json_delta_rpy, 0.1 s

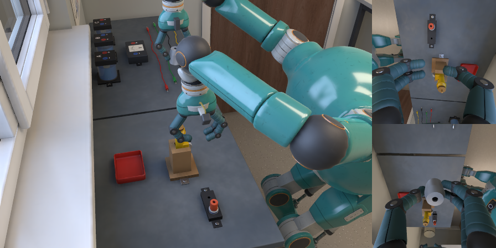R 507 -168 250, 0 0 -100, -99 -15 0, 28, tips 0 -23 145, 12 22 146, -12 22 147. L 489 175 198, -5 0 -100, 100 8 -5, 31, tips 0 25 130, 12 -23 130, -12 -23 130. Base. Camera 598 830 779, -9 -77 -63, -99 13 -2

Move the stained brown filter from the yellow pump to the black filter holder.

{"right": {"grip": 0.10}, "left": {"position": {"x": 6.7, "y": -19.7, "z": 0.0}, "rotation": {"roll": -0.2, "pitch": -0.7, "yaw": 0.0}, "grip": 0.24}}
